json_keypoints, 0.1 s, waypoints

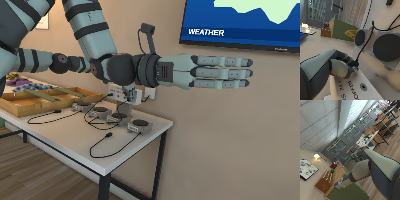R 390 -477 1199, 77 -63 13, -63 -77 0, 81, tips 13 -10 103, 18 89 104, 3 90 105, -11 90 102. L 727 148 953, 38 4 -93, -12 99 0, 8, tips 19 -30 103, 21 -52 106, 7 -50 105, -8 -37 47. Base. Camera 91 -586 1192, 72 65 -23, 69 -72 13
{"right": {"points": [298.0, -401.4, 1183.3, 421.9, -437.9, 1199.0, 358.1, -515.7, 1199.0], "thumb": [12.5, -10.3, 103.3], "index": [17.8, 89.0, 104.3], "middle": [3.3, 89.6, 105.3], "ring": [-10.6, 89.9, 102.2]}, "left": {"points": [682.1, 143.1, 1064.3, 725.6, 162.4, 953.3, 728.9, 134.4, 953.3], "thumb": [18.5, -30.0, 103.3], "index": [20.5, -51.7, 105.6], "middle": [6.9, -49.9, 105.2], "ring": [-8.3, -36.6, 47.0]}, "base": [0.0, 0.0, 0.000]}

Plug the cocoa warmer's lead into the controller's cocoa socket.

{"right": {"points": [300.8, -398.7, 1183.2, 424.8, -435.1, 1199.0, 361.0, -512.9, 1199.1]}, "left": {"points": [680.4, 141.0, 1064.2, 724.5, 157.0, 953.3, 727.1, 137.1, 953.3], "thumb": [18.5, -29.6, 102.4], "index": [20.3, -52.5, 105.6], "middle": [6.7, -50.8, 105.3], "ring": [-8.2, -36.2, 46.9]}, "base": [-0.1, 0.1, 0.000]}
